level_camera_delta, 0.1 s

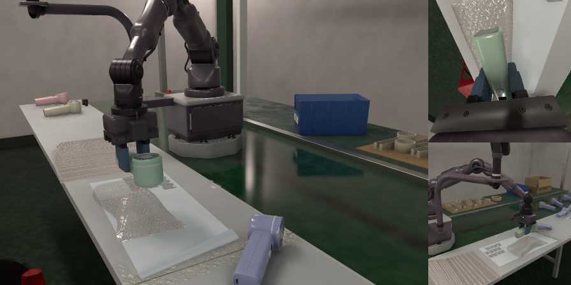R -168 256 773, 0 100 1, 83 -1 55, 30. Camera 1114, -1 27 96, 100 2 0

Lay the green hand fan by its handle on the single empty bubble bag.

R488508496499504501470
